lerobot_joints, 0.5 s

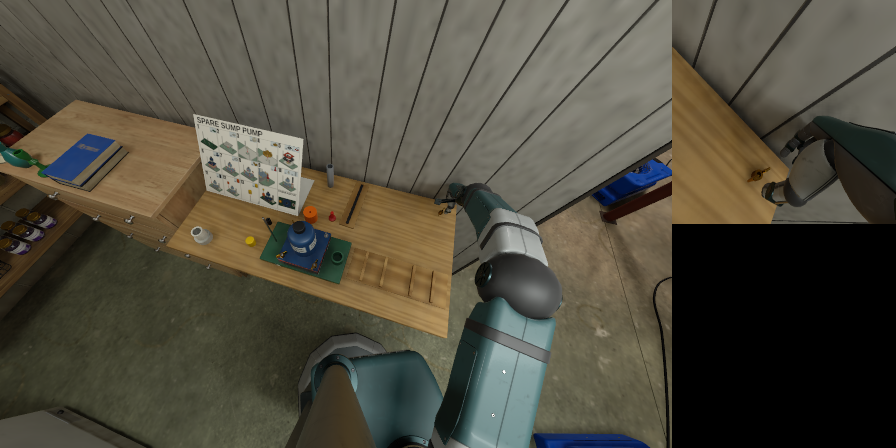R joints -60 65 61 17 -9, 426 651 914, 8 -4 -100, 40 92 0, 28, tips 15 17 125, 15 77 126, 6 44 74. Torso joints 703. Base. Head 83 62. Camera -52 237 1635, 6 47 -88, 99 -12 0
{"j1.pos": -59.8, "j2.pos": 64.6, "j3.pos": 60.7, "j4.pos": 17.4, "j5.pos": -8.5, "grip.pos": 29, "thumb_x.pos": 15.0, "thumb_y.pos": 16.9, "thumb_z.pos": 124.6, "index_x.pos": 15.1, "index_y.pos": 76.7, "index_z.pos": 125.6, "middle_x.pos": 6.3, "middle_y.pos": 43.5, "middle_z.pos": 74.4, "t1.pos": 702.7, "forward.pos": 0.0, "left.pos": 0.0, "turn_left.pos": 0.0, "pan.pos": 83.1, "tilt.pos": 61.9}

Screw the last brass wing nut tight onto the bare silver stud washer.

{"j1.pos": -59.9, "j2.pos": 69.6, "j3.pos": 58.1, "j4.pos": 14.9, "j5.pos": -8.5, "grip.pos": 30, "thumb_x.pos": 14.8, "thumb_y.pos": 16.6, "thumb_z.pos": 124.6, "index_x.pos": 15.0, "index_y.pos": 76.9, "index_z.pos": 125.6, "middle_x.pos": 6.3, "middle_y.pos": 43.5, "middle_z.pos": 75.0, "t1.pos": 702.7, "forward.pos": 0.0, "left.pos": 0.0, "turn_left.pos": 0.0, "pan.pos": 83.1, "tilt.pos": 61.9}
